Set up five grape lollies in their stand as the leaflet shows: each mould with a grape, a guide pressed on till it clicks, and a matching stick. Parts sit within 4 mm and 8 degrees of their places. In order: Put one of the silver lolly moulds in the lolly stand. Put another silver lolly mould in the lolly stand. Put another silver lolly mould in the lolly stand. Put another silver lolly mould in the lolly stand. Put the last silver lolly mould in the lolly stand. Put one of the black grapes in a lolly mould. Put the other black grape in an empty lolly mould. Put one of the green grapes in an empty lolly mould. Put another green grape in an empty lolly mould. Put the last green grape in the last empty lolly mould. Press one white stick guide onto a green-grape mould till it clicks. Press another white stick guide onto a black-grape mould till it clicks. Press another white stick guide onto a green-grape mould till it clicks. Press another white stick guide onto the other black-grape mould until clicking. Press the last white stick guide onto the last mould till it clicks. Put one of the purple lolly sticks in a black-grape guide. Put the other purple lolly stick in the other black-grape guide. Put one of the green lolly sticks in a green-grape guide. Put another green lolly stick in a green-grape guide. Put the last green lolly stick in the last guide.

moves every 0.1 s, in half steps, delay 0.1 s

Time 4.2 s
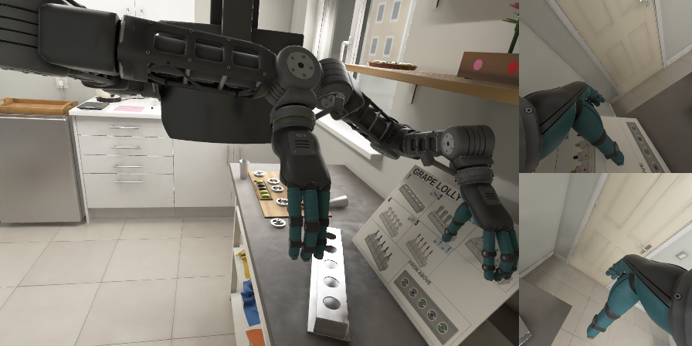C521 R516557352499600500515501401096t515488623i521606624m504606625r487607622e422499362 L606582380500600500485500599096t515512623i521394624m504394625r487393622e606557492

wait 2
R505504504504500495500
R512508511508502490500
R520514518513504484500
R529518524521508478500e497524495
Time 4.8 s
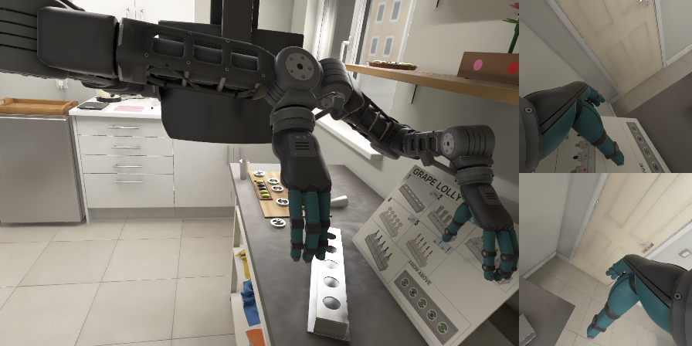C521 R518558354504600504514503401096t515488623i521606624m504606625r487607622e422501361 L606582380500600500485500599096t515512623i521394624m504394625r487393622e606556492

R535520529528510470500e492526496
R542518536534512464500e492534496
R549518542540516460500e489546495
R554512545548522454500e489558495
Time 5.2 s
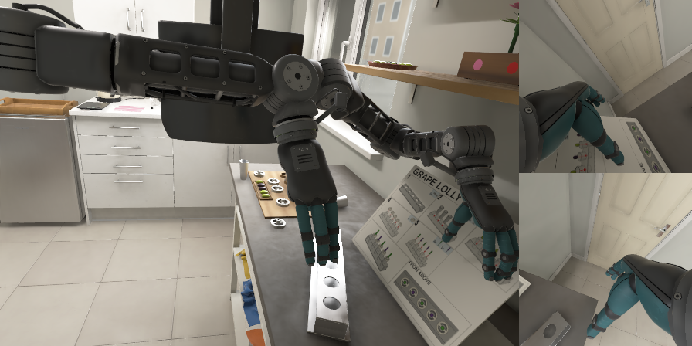C521 R527561361527593524509522403096t515488623i521606624m504606625r487607622e421509360 L606582380500600500485500599096t515512623i521394624m504394625r487393622e606557492

R555506547556526451500e483562497 Le500498500
R558496547564530448500e481566501
R557486546571534448500e482574503 Le502506499
R552470536579538445500e479574508
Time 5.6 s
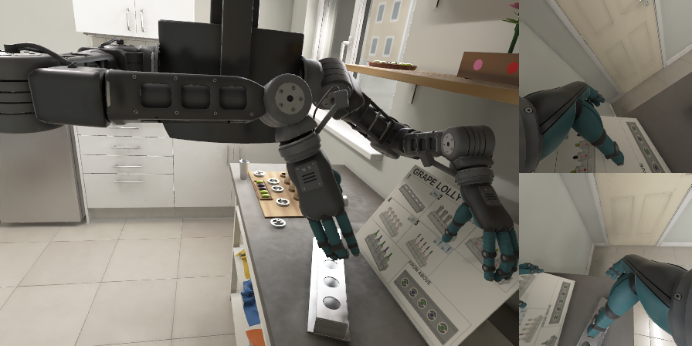C521 R541561372563561548505559419096t515488623i521606624m504606625r487607622e418522360 L606582380500600500485500599096t515512623i521394624m504394625r487393622e606556492

R547464525587540446500e475584513
R539452510594542446500e478580518
R529450489601544446500e473584524
R514450471609546446500e470588531
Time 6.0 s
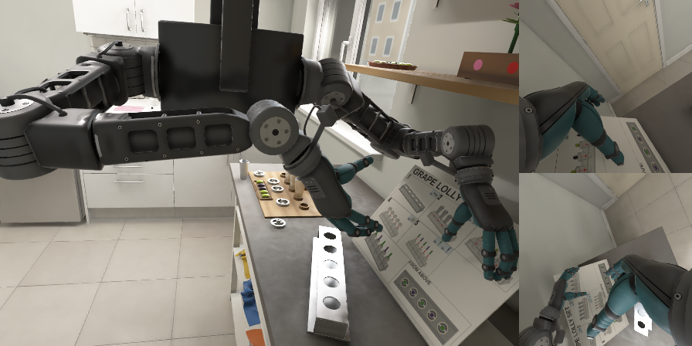C521 R551550376590498543517593468096t515488623i521606624m504606625r487607622e413539364 L606582380500600500485500599096t515512623i521394624m504394625r487393622e606556492

R497454451614544447500e470588538
R481462431617542447500e469586543
R465476412619542446500e468582549
R447496400619540443500e467580555
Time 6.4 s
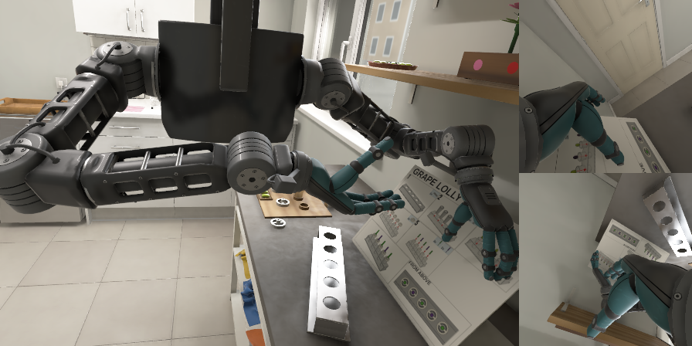C521 R550539362585449488552578534096t515488623i521606624m504606625r487607622e407557372 L606582380500600500485500599096t515512623i521394624m504394625r487393622e606556492

R428516394618538439500e468576562
R410540390616538436500e466572566
R396558394609538433500e468566569
R382580402604538432500e467560572
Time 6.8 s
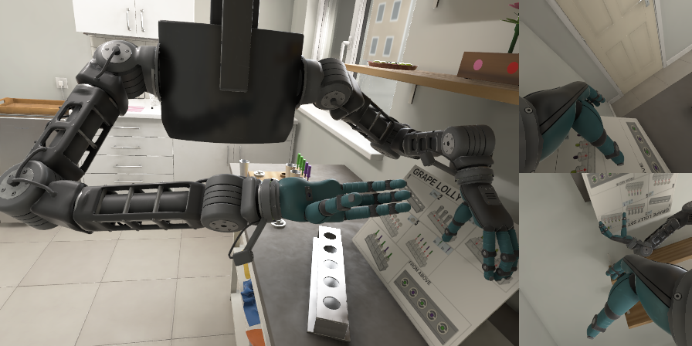C521 R533544337549459424585505552096t515488623i521606624m504606625r487607622e400572386 L606582380500600500485500599096t515512623i521394624m504394625r487393622e606556492

R373596416595540431500e467552575
R366610431587544429500e470544575
R361620448577546429500e471538574
R357624466567548431500e471534574
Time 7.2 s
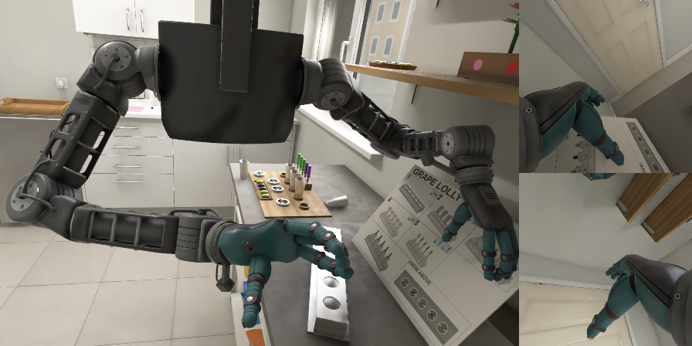C521 R504566319512506401579439506096t515488623i521606624m504606625r487607622e393581401 L606582380500600500485500599096t515512623i521394624m504394625r487393622e606556492

R356624484557550435500e472528571
R361618500549550441500e476522566
R367612515540552445500e476516563
R373604528532552451500e481512560
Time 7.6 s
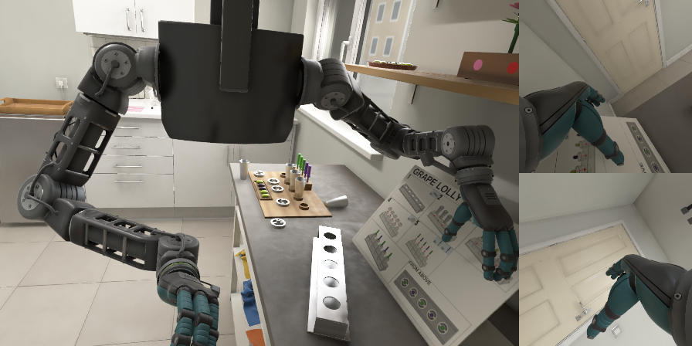C521 R473593317491545411537419455096t515488623i521606624m504606625r487607622e387585415 L606582380500600500485500599096t515512623i521394624m504394625r487393622e606557492

R383594536525548458500e482508554
R394582540520544466500e483506549
R405568542515542472500e485504542
R419556542511538478500e489502537
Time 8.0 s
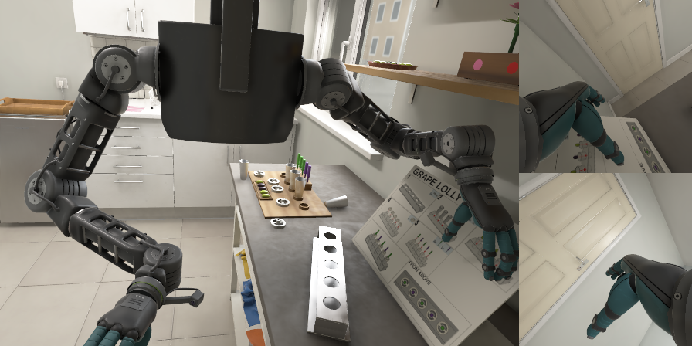C521 R449613325479565426495424435096t515488623i521606624m504606625r487607622e382586426 L606582380500600500485500599096t515512623i521394624m504394625r487393622e606556492

R433546537507532483500e492500530
R447536532505526487500e493500525
R460524526503520490500e494500516
R475516517501512494500
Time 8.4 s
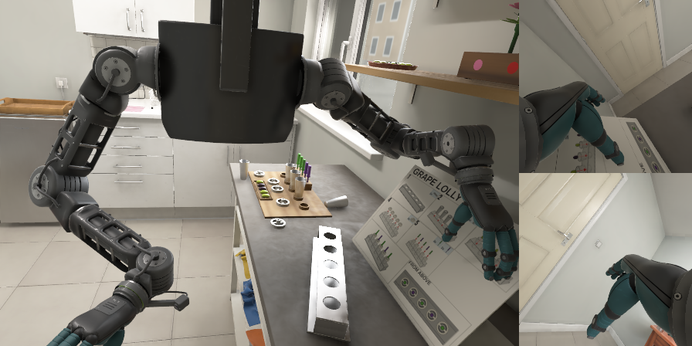C521 R435623333473571435471430435096t515488623i521606624m504606625r487607622e381586431 L606582380500600500485500599096t515512623i521394624m504394625r487393622e606556492

R489508508500506497500
hold
hold
hold
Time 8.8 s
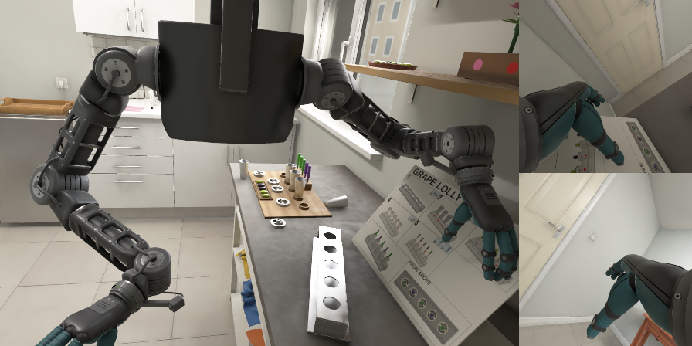C521 R432624335471572437467430436096t515488623i521606624m504606625r487607622e380586432 L606582380500600500485500599096t515512623i521394624m504394625r487393622e606556492

B496500497
B488500491
B477500484
B467499478
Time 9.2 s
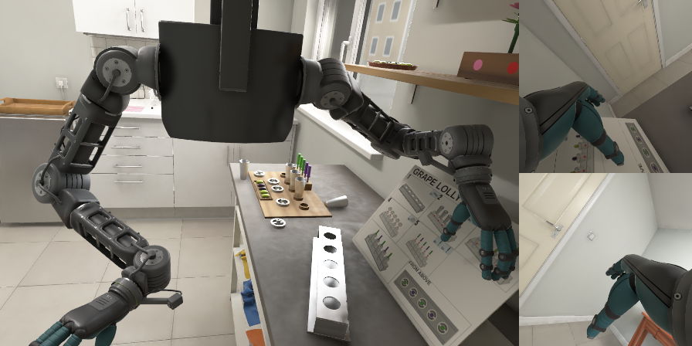C521 R429624340470572437465430437096t515488623i521606624m504606625r487607622e379586439 L603582381500600500487500599096t515512623i521394624m504394625r487393622e606556494

B458498472
B451497467
B444495462
B438493458
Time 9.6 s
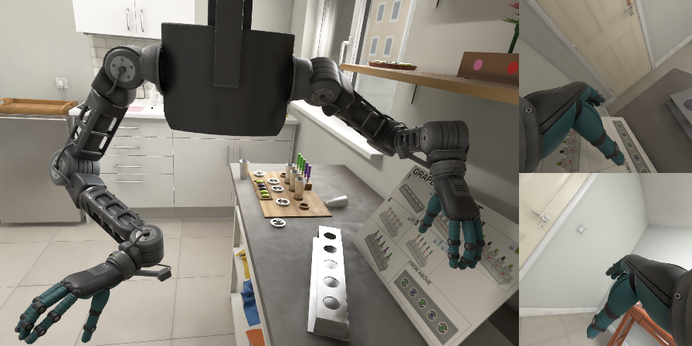C521 R414624366464572440460431441096t515488623i521606624m504606625r487607622e374586468 L592582390500600500497500600096t515512623i521394624m504394625r487393622e605556501

B434492455
B432489454
B431486453
B432484453
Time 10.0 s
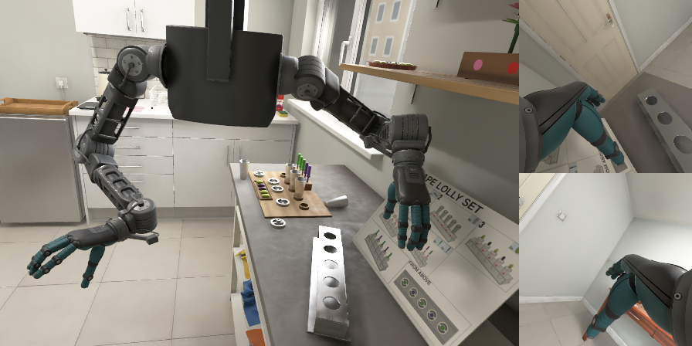C521 R394624404456572446452431446096t515488623i521606624m504606625r487607622e368586510 L573582404500600500510500599096t515512623i521394624m504394625r487393622e601556512

B434482454
B439480456
B444480459
B451481464
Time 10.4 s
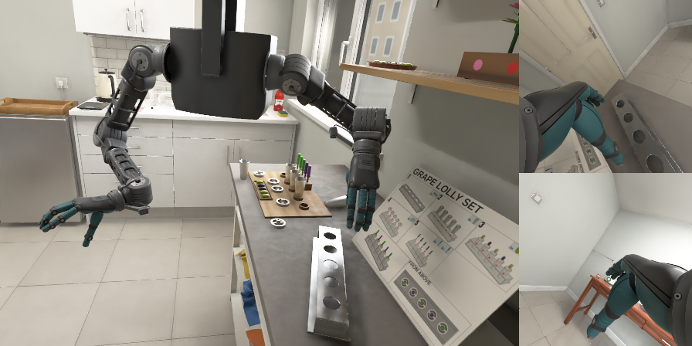C521 R375624442450572452446431453096t515488623i521606624m504606625r487607622e363586551 L553582419500600500523500597096t515512623i521394624m504394625r487393622e595556523

B458482469
B466485475
B474488481
B484492487
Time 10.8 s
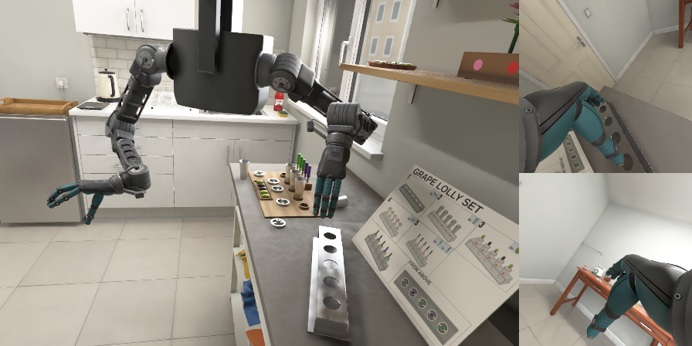C521 R365624466446572456442431457096t515488623i521606624m504606625r487607622e362586575 L541582429500600500530500595096t515512623i521394624m504394625r487393622e591556529

B493496493
B498499495
B498499489
B497498479
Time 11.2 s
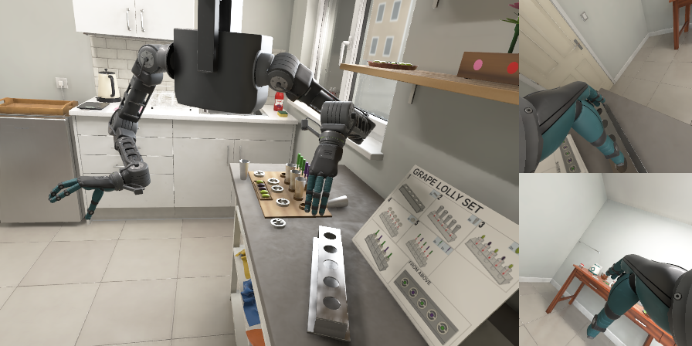C521 R363624469445572457441430459096t515488623i521606624m504606625r487607622e362586579 L538582430500600500532500595096t515512623i521394624m504394625r487393622e590556529

B495497469
B493496460
B491495451
B490494443
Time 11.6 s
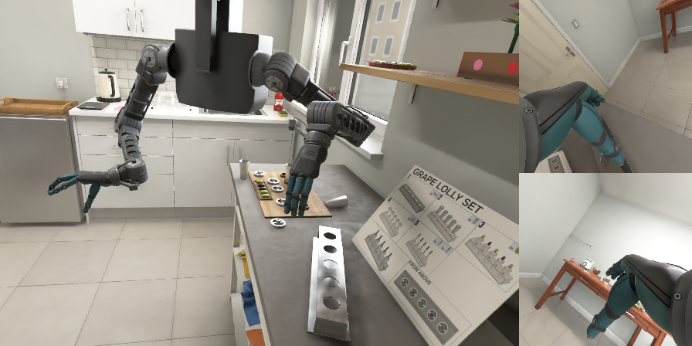C521 R354624482441572463437431465096t515488623i521606624m504606625r487607622e363586590 L525582425500600500541500591096t515512623i521394624m504394625r487393622e586556521

B489492436
B489491430
B488490425
B488489421
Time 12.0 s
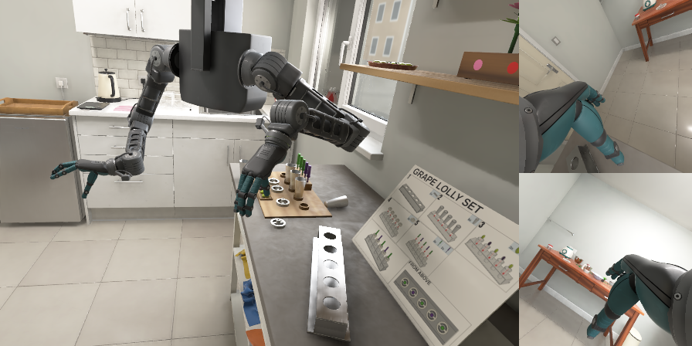C521 R338624515435572476431431479096t515488623i521606624m504606625r487607622e372586619 L492582422500600500560500580096t515512623i521394624m504394625r487393622e572556500

B488487418
B489486417
B489486416
B490486417
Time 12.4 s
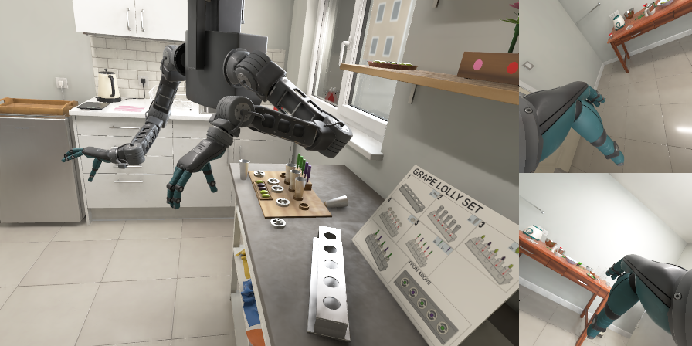C521 R328624554431572493428431496096t515488623i521606624m504606625r487607622e386586647 L454582426500600500578500563096t515512623i521394624m504394625r487393622e551556482

B492485419
B493485422
B494486426
B496487432
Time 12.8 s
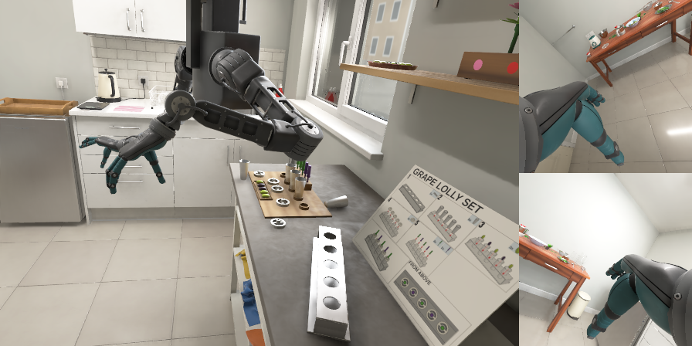C521 R325624592431572509429431513096t515488623i521606624m504606625r487607622e403586669 L419582439500600500590500543096t515512623i521394624m504394625r487393622e526556471

B497488438
B497489445
B498491453
B499493462
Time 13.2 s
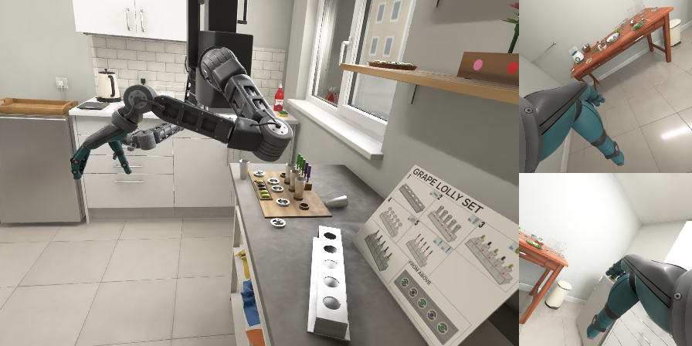C521 R328624619434572520432431524096t515488623i521606624m504606625r487607622e417586682 L395582452500600500596500528096t515512623i521394624m504394625r487393622e506556466

B500495471
B500496480
R500500500 B500498490
hold
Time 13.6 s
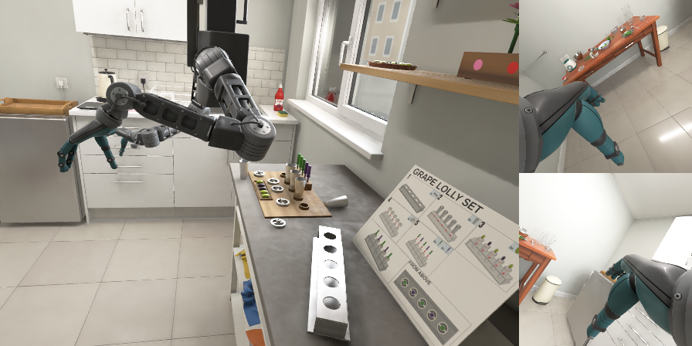C521 R330624628435572524434430529096t515488623i521606624m504606625r487607622e423586686 L386582458500600500598500522096t515512623i521394624m504394625r487393622e498556465

hold
hold
hold
hold
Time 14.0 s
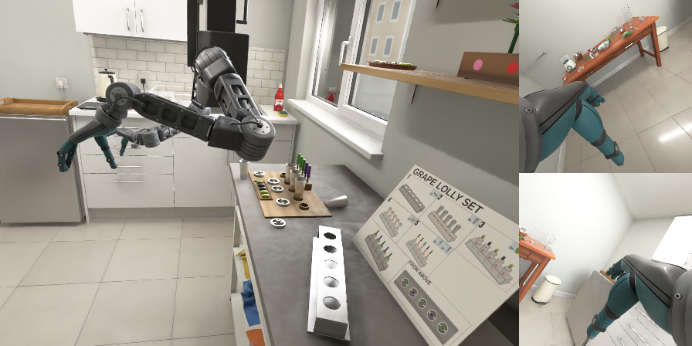C521 R330624628435572524434430529096t515488623i521606624m504606625r487607622e423586686 L386582458500600500598500522096t515512623i521394624m504394625r487393622e498556465

hold
hold
R500496500 L500496500
R500486500e500486500 L500486500e500486500
R500474500e500472500 L500474500e500472500
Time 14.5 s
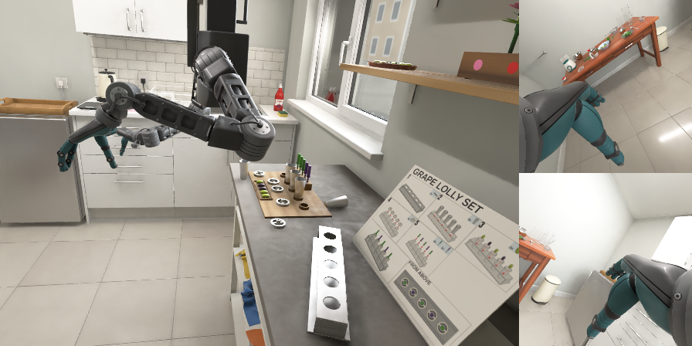C521 R330623628435572525434430529096t515488623i521606624m504606625r487607622e423585686 L386581458500600500598500522096t515512623i521394624m504394625r487393622e498556465

R500462500e500460500 L500462500e500460500
R500454500e500458500 L500454500e499458498
R500446500e501456502 L500446500e498456497
R500452500e501458502 L500450500e499458498
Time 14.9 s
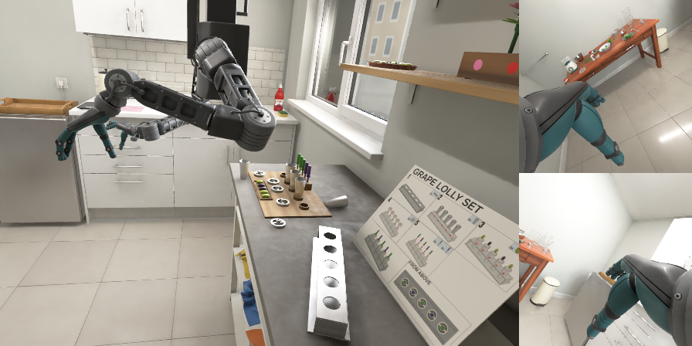C521 R330613628435572525434430529096t515488623i521606624m504606625r487607622e423577687 L386571458500600500598500522096t515512623i521394624m504394625r487393622e498547465

R500458500e500458500 L500456500e500458500
R500460500e500458500 L500460500e500458500
R500456500e500458500 L500458500e500458500
R500458500e500458500 L500460500e500458500
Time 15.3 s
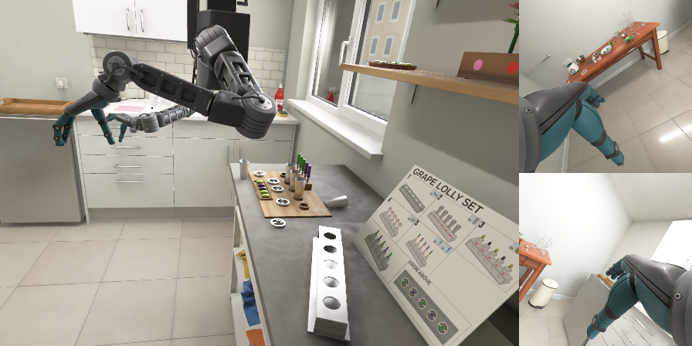C521 R330604628435572524434430529096t515488623i521606624m504606625r487607622e423568687 L386562458500600500598500522096t515512623i521394624m504394625r487393622e498538465

R500460500e500458500 L500458500e500458500
R500460500e500458500 L500458500e500458500
R500458500e500458500 L500458500e500458500
R500458500e500458500 L500460500e500458500
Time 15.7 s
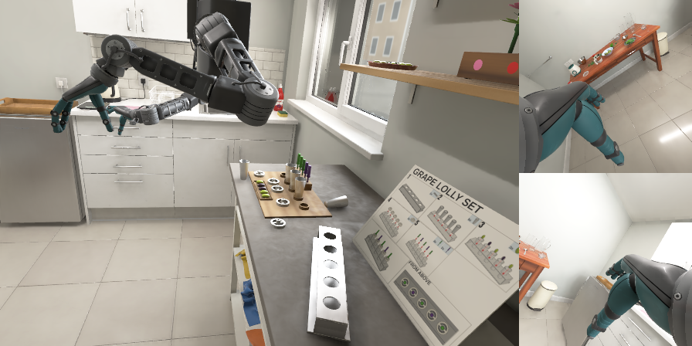C521 R330595628435572524434430529096t515488623i521606624m504606625r487607622e423559687 L386553458500600500598500522096t515512623i521394624m504394625r487393622e497529465

R500458500e500458500 L500460500e500458500
R500458500e500458500 L500458500e500458500
R500460500e500458500 L500458500e500458500
R500460500e500458500 L500460500e500458500
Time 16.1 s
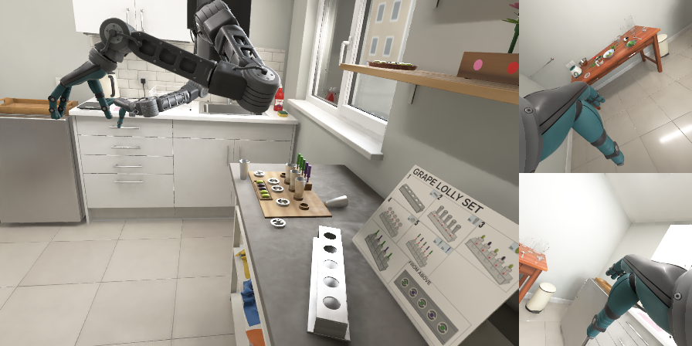C521 R330586628435572524434431529096t515488623i521606624m504606625r487607622e423550687 L386544458500600500598500522096t515512623i521394624m504394625r487393622e498520465

R500464500e499458498 L500464500e501460502
R500474500e500462497 L500474500e502464503
R500486500 L500488500
L500498500
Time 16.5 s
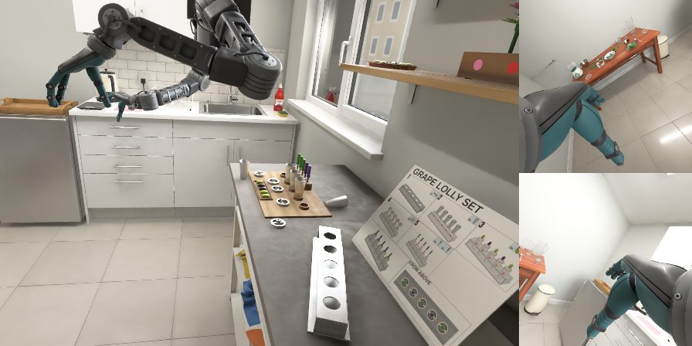C521 R330581628435572524434430529096t515488623i521606624m504606625r487607622e423544686 L386539458500600500598500522096t515512623i521394624m504394625r487393622e498514465

R500500500
hold
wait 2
B500500499
B500500496
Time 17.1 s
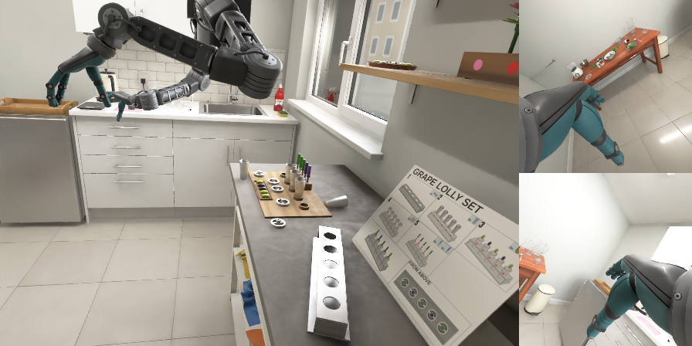C521 R330581628435572524434430529096t515488623i521606624m504606625r487607622e423543686 L386539458500600500598500522096t515512623i521394624m504394625r487393622e498513465

B500500492
B500500488
B500500485
B500500481
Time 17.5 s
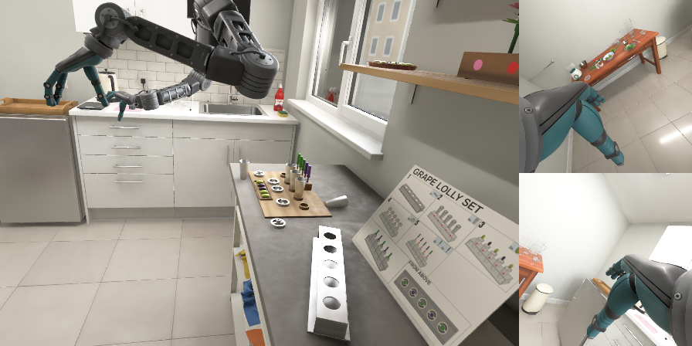C521 R331581631435572526435430530096t515488623i521606624m504606625r487607622e425543687 L384539459500600500598500520096t515512623i521394624m504394625r487393622e495513464

B500500477
B500500473
B500500469
B500500466
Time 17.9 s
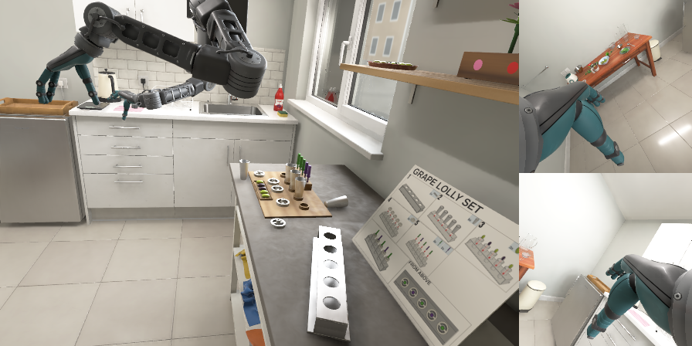C521 R334581639437572530437430534096t515488623i521606624m504606625r487607622e431543689 L375539465500600500599500513096t515512623i521394624m504394625r487393622e487513462

B500500462
B500500459
B500500455
B500500452
